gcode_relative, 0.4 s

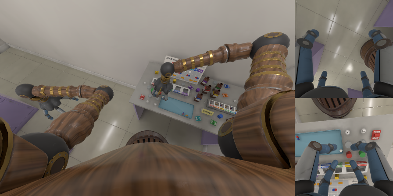R 484 -150 121, -1 0 -100, 97 24 -1, 66, tips 0 -43 179, 43 0 179, 0 43 178, -42 0 178. L 437 652 71, 0 0 -100, 69 -73 0, 195, tips 0 110 179, 110 0 179, 0 -110 179, -110 0 179. Camera 100 -5 837, 44 -4 -90, -8 -100 0

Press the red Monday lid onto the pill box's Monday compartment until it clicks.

T1 G91 G1 X19.7 Y88.2 Z-20.6 A-0.2 B0.1 C1.9 S66.7
T2 G91 G1 X-0.1 Y0.4 Z-0.3
